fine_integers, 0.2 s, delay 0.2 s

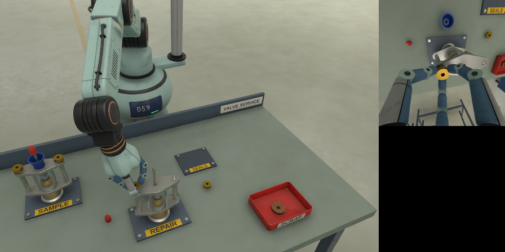R 600 -177 970, 1 19 -98, 57 81 17, 23, tips 0 -19 145, 19 10 146, -16 10 145. Base. Camera 1126 -243 1566, -73 31 -61, 40 92 0
59952,-17699,96956,-9138,-29433,-2939,2295,0,-1854,14469,1852,990,14643,-1576,1039,14535,0,0,0

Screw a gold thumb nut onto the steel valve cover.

60008,-17826,96832,-20595,-21753,-2402,822,0,-1454,14269,552,390,13943,-839,291,14134,5,0,0
